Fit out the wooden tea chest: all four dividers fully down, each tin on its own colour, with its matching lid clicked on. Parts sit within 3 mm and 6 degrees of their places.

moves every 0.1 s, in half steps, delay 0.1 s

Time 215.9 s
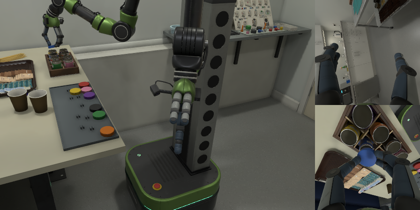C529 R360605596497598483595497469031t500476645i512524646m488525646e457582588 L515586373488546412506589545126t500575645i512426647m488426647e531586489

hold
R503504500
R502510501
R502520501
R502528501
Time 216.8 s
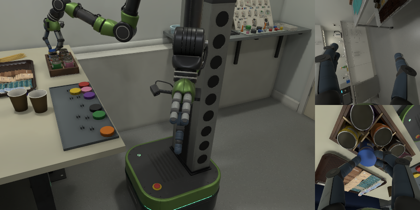C529 R360611596497598483595497469031t500476645i512524646m488525646e459583588 L515586373488546412506589545126t500575645i512426647m488426647e531586489

R501504498
R501502496
hold
R501500496
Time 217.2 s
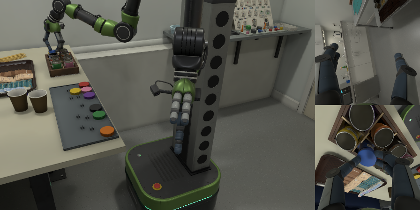C529 R360612596497598483595497469031t500476645i512524646m488525646e460583588 L515586373488546412506589545126t500575645i512426647m488426647e531586489

R501502496506500499500
R501504493512500497500
R501506493518500497500
R500506490519500495500
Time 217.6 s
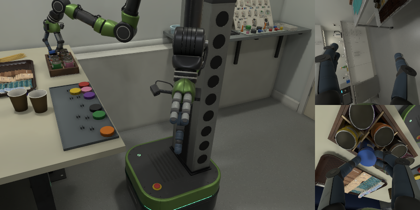C529 R360612595497599486595498469031t500476645i512524646m488525646e459583587 L515586373488546412506589545126t500575645i512426647m488426647e531586489

R501506493519500495500
R501508496518500497500
R502508501
R503508505
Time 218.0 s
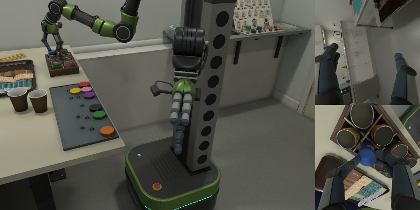C529 R359612594499600498595500468031t500476645i512524646m488525646e459583585 L515587373488546412506589545126t500575645i512426647m488426647e531586489

R504506508
R503506505500500497500
hold
hold
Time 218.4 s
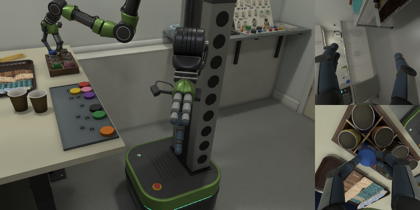C529 R359612595499600500595501469031t500476645i512524646m488525646e459583585 L516587373488546412506589545126t500575645i512426647m488426647e531586489

R503500503
R505492504498500499500
R503482505490500500500
R503470505480500502500
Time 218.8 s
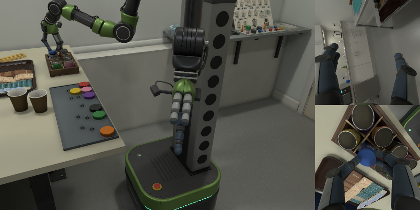C529 R359612595500600500595500469031t500476645i512524646m488525646e459583585 L515587373488546412506589545126t500575645i512426647m488426647e531586489

R501462506473500504500
R502462504473500504500
R502474504482500503500
hold
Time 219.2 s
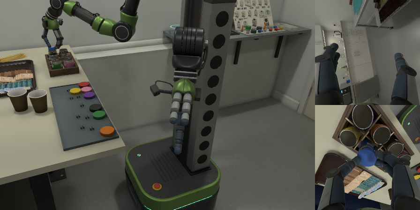C529 R359607595498599487595498469031t500476645i512524646m488525646e457582587 L515586373488546412506589545126t500575645i512426647m488426647e531586489

hold
hold
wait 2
R503504503
R502510504
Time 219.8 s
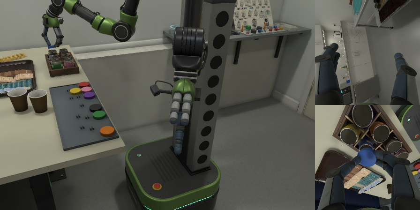C529 R360605595497599483595498469031t500476645i512524646m488525646e457582588 L515586373488546412506589545126t500575645i512426647m488426647e531586489

R502520504
R502526501
R502526501
R502520501
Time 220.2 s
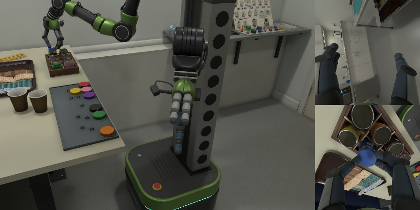C529 R360609596497599483595497469031t500476645i512524646m488525646e458583588 L515586373488546412506589545126t500575645i512426647m488426647e531586489

R502514501
R502510501
R501506498
hold
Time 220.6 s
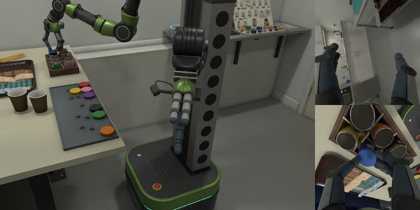C529 R360612596497599483595497469031t500476645i512524646m488525646e459583588 L515586373488546412506589545126t500575645i512426647m488426647e531586489

R501500496
R501500496
R501502493506500499500
R501504493512500497500
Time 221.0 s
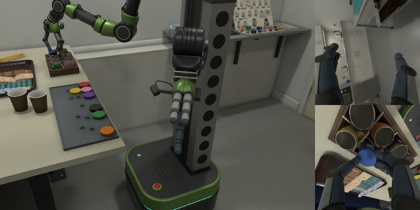C529 R359612595497599483595498469031t500476645i512524646m488525646e459583588 L515586373488546412506589545126t500575645i512426647m488426647e531586489

R501506493518500497500
R501506493519500495500
R501506493518500497500
R502508494517500495500
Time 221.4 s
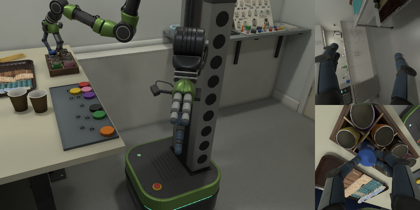C529 R359612594499600494595499469031t500476645i512524646m488525646e459583586 L516587373488546412506589545126t500575645i512426647m488426647e531586489

R503508500
R505508507505500497500
hold
hold
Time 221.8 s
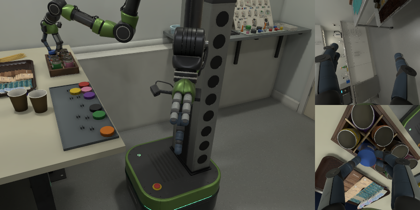C529 R359612594499600500595501469031t500476645i512524646m488525646e458583585 L516587373488546412506589545126t500575645i512426647m488426647e531586489

hold
R505500504
R505492504498500499500
R503482505490500500500
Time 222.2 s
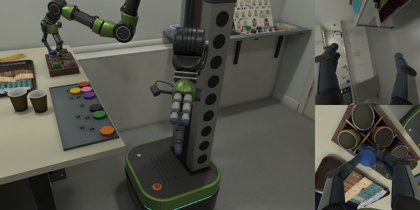C529 R359612595500600500595500469031t500476645i512524646m488525646e458583585 L516587373488546412506589545126t500575645i512426647m488426647e531586489

R501470506480500502500
R501462506473502504500
R499462504473500504500
R500474503482500503500
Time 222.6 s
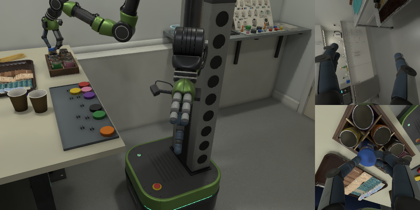C529 R359608595498599489595498468031t500476645i512524646m488525646e458583587 L515586373488546412506589545126t500575645i512426647m488426647e531586489

hold
hold
hold
R504504501
R504510501
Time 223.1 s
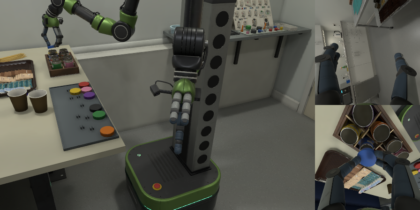C529 R359605595497599483595497469031t500476645i512524646m488525646e457582588 L515586373488546412506589545126t500575645i512426647m488426647e531586489

R504520501
R503528500
R502526501
R502522501
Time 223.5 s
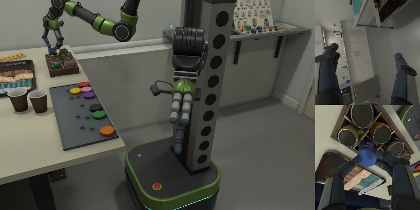C529 R359609595497599483595497469031t500476645i512524646m488525646e458583588 L515586373488546412506589545126t500575645i512426647m488426647e531586489

R502514501
R503510500
R501504498
R501502496
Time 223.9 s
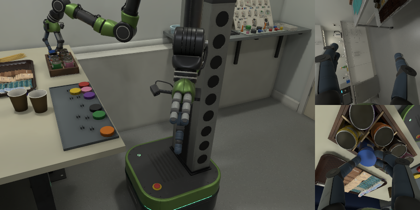C529 R360612595497599483595497469031t500476645i512524646m488525646e459583588 L515586373488546412506589545126t500575645i512426647m488426647e531586489

hold
R501500496
R501502496506500499500
R501504493512500497500
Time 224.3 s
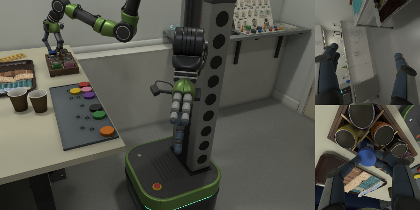C529 R359612595497599483595498469031t500476645i512524646m488525646e459583587 L515586373488546412506589545126t500575645i512426647m488426647e531586489

R501506493518500497500
R501506493519500495500
R501506493518500497500
R501506496517500495500
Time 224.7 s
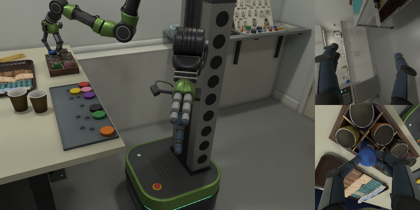C529 R359612594499600494595499468031t500476645i512524646m488525646e459583586 L516587373488546412506589545126t500575645i512426647m488426647e531586489

R503506500
R505506507
R504506508501500498500
hold
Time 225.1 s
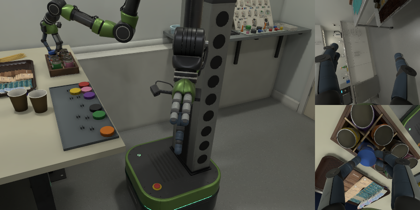C529 R359612594500600500595500468031t500476645i512524646m488525646e458583585 L515587373488546412506589545126t500575645i512426647m488426647e531586489

hold
hold
R504500501
R503492503498500499500
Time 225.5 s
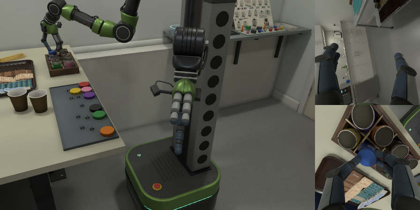C529 R359612594499600500595501468031t500476645i512524646m488525646e458583585 L516587373488546412506589545126t500575645i512426647m488426647e531586489

R503480505490500500500
R502470507480500502500
R501462508473500504500
R501464506473500504500
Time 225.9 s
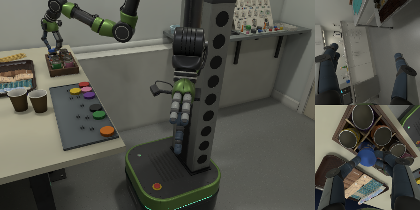C529 R359609595499600493595499468031t500476645i512524646m488525646e458583586 L515586373488546412506589545126t500575645i512426647m488426647e531586489

R501474506482500503500
hold
hold
hold
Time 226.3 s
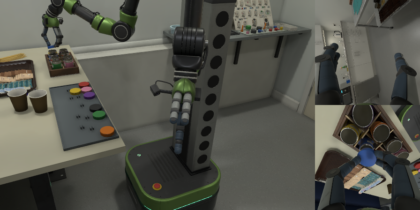C529 R359605595497599483595497469031t500476645i512524646m488525646e457582588 L515586373488546412506589545126t500575645i512426647m488426647e531586489

R503504500
R503510503
R503520503i500483495m500477491
R503526503
R503526503
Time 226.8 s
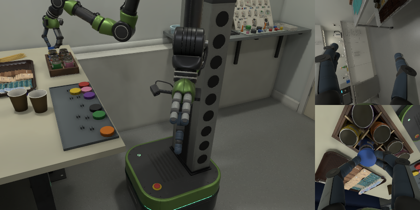C529 R359608596497599483595497469031t500476645i512524646m488525646e457582588 L515586373488546412506589545126t500575645i512426647m488426647e531586489

R503522500499500502500
R503516500
R502510501
R501504498
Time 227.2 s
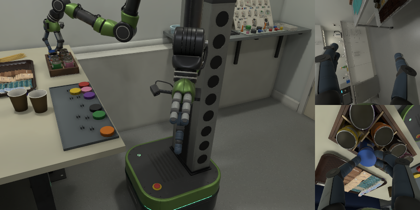C529 R359612595497598483595497469031t500476645i512524646m488525645e459583588 L515586373488546412506589545126t500575645i512426647m488426647e531586489

hold
R501500496
R501500496
R499502494507500498500
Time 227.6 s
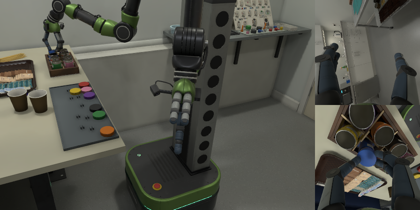C529 R359612595497598483595498469031t500476645i512524646m488525645e459583588 L515586373488546412506589545126t500575645i512426647m488426647e531586489

R501504493512500497500
R501506493518500497500
R501506493519500495500
R501506493519500495500
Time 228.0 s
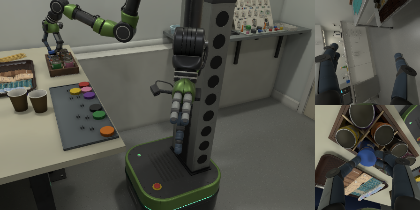C529 R359612594498599490595499468031t500476645i512524646m488525645e459583587 L516586373488546412506589545126t500575645i512426647m488426647e531586489

R501506496518500497500
R504508501
R505508507
R505506509
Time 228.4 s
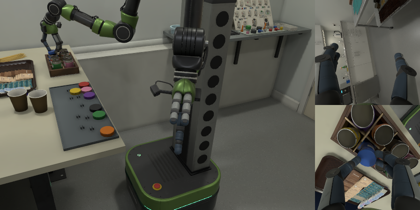C529 R359613594499600500595501468031t500476645i512524646m488525645e458583585 L515587373488546412506589545126t500575645i512426647m488426647e531586489

R505506507500500497500
hold
hold
R503500503
R503492503
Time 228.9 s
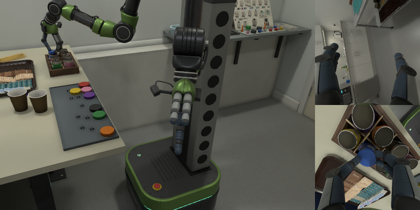C529 R359612594499600500595501468031t500476645i512524646m488525645e458583585 L516587373488546412506589545126t500575645i512426647m488426647e531586489

R503480505490500500500
R502470504480500502500
R502462507473500504500
R502464504473500504500
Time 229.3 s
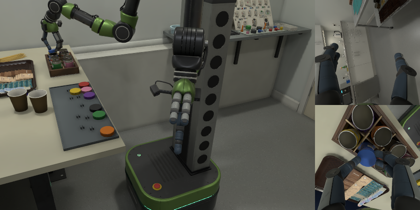C529 R359610595499600495595499468031t500476645i512524646m488525645e458583586 L515587373488546412506589545126t500575645i512426647m488426647e531586489

R502474504482500503500
hold
hold
hold
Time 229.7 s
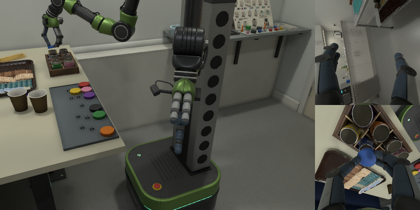C529 R359605595497599483595497469031t500476645i512524646m488525645e457582588 L515586373488546412506589545126t500575645i512426647m488426647e531586489

hold
R501500498504500501500
R500504497512500502500
R498506493517500504500
R498510490523502506500
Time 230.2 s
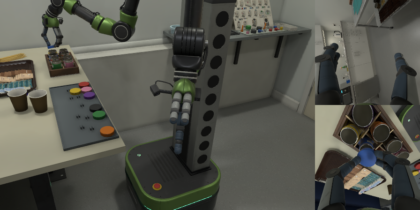C529 R359606595497599486595498469031t500476645i512524646m488525645e457582587 L515586373488546412506589545126t500575645i512426647m488426647e531586489

R498514490526502506500
R498522493522500505500
R498526496513500503500
R501526498506500502500
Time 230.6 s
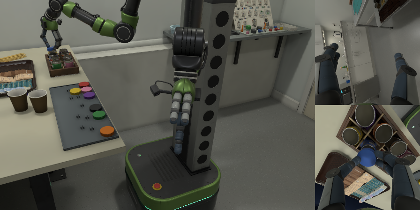C529 R358608594494600500595505468031t500476645i512524646m488525645e459583585 L515587373488546412506589545126t500575645i512426647m488426647e531586489

R503520500
R502514501
R502510501
R503506500
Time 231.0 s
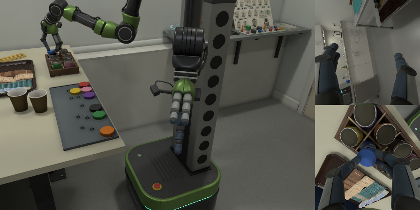C529 R358612594493600502595507468031t500476645i512524646m488525645e461583585 L515586373488546412506589545126t500575645i512426647m488426647e531586489

R506502499
R506500499
R506500499
R506502499502500507500
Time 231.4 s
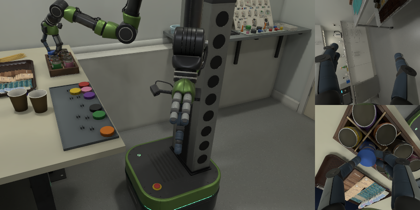C529 R359613593493600502595507468031t500476645i512524646m488525645e462584585 L515586373488546412506589545126t500575645i512426647m488426647e531586489

R508504499506500512500
R510506498506500518500
R510504498506500518500m500478493
R507504498505500519500
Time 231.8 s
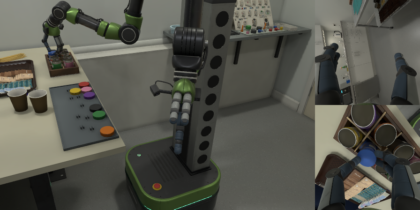C529 R359614593488599505594513469031t500476645i512524646m488525645e466585584 L515586373488546412506589545126t500575645i512426647m488426647e531586489

R506504499505500517500
R503504503503500512500
R502502507
hold
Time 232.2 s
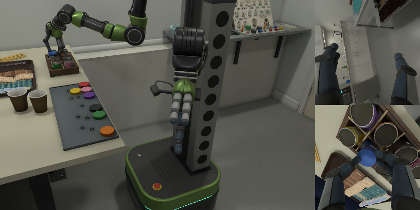C529 R360615593478597507592523469031t500476645i512524646m488525646e472586584 L515587373488546412506589545126t500575645i512426647m488426647e531586489

hold
hold
hold
Rt500514495i500491498m500488497
Rt500501500i500499500m500499500
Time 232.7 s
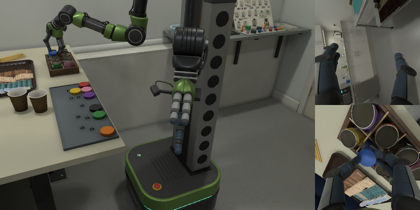C529 R360615594477597508592525469031t500476645i512524646m488525646e473586584 L515587373488546412506589545126t500575645i512426647m488426647e531586489

Rt500499500i500502500m500501500
Rt500499500m500502500
R500498500500500497500t500499500
R499496502499500494500
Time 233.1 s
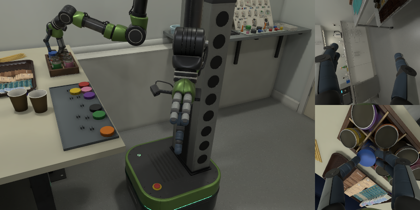C529 R360615594477597508592524469034t500474645i512525647m488526646e473586584 L515587373488546412506589545126t500575645i512426647m488426647e531586489

R497492500498500490500t500499500i500501500m500499500
R496490502494500485500t500499500
R496490502492500481500t500499500
R494488501492500475500
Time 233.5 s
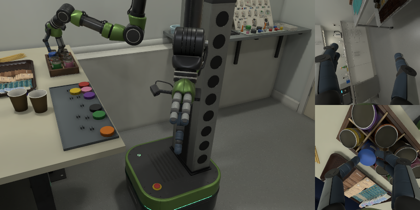C529 R360614594482598506593519469036t500473645i512526647m488527646e470585584 L515587373488546412506589545126t500575645i512426647m488426647e531586489

R496492502492500475500
R495494503493500477500
R497496503494500482500m500500501
R499498502
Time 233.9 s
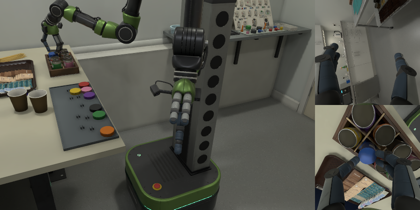C529 R359613594496600501595504468036t500473645i512526647m488526646e460583585 L515586373488546412506589545126t500575645i512426647m488426647e531586489

R500500500
R501502498
hold
Rt500499500
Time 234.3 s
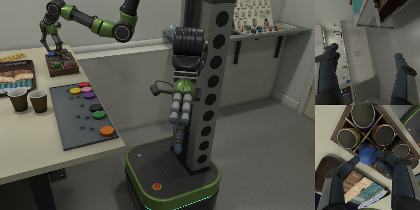C529 R359613594501600500595499468036t500473645i512526647m488526647e457583585 L515586373488546412506589545126t500575645i512426647m488426647e531586489

R502500501
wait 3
R503500500
R503504500
hold
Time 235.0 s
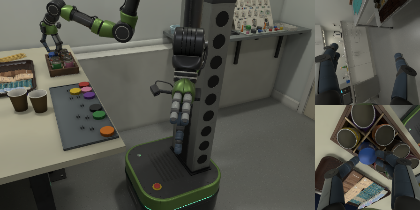C529 R359613594500600500595500468037t500472645i512526647m488526647e458583585 L515586373488546412506589545126t500575645i512426647m488426647e531586489

R502504501
hold
hold
hold
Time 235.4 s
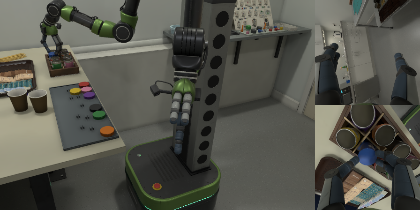C529 R359614594500600500595500468037t500472645i512526647m488526647e458583585 L515586373488546412506589545126t500575645i512426647m488426647e531586489

Rt500504500i500496500m500495500
Rt500505500i500495500
Rt500505500i500495500m500495500
Rt500505500i500496500m500495500
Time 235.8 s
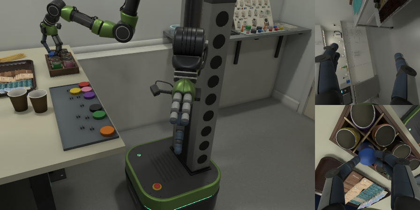C529 R359614594500600500595500468032t500475646i512523647m488524647e458583585 L515586373488546412506589545126t500575645i512426647m488426647e531586489

Rt500509497i500493498m500492497
R502502501t500517493i500486495m500485495
Rt500523490i500482493m500480493
Rm500480493
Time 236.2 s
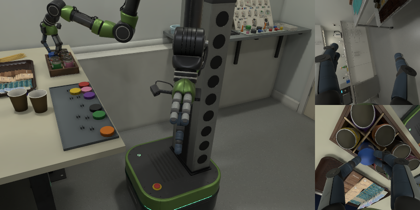C529 R359614594500600500595500468029t500476645i512522647m488523647e458583585 L515587373488546412506589545126t500575645i512426647m488426647e531586489

R502500501t500525489i500480492m500479492
hold
R502500504
R501500506
R502500507
hold
